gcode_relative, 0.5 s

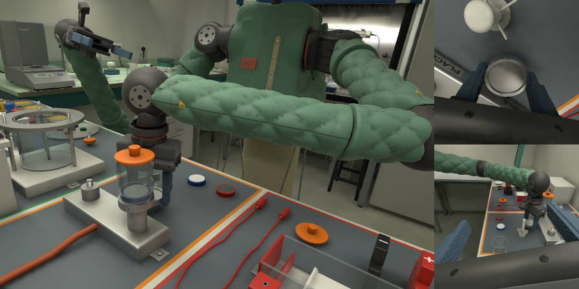R 607 -259 289, 16 98 -13, 96 -12 26, 110. L 784 34 29, 0 0 -100, -34 94 0, 55. Camera 1156 371 333, -83 -44 -35, -49 87 7

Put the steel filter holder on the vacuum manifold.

T1 G91 G1 X-0.2 Y-0.3 Z0.1
T2 G91 G1 X29.8 Y-25.7 Z71.5 A0.0 B0.1 C10.0 S45.1
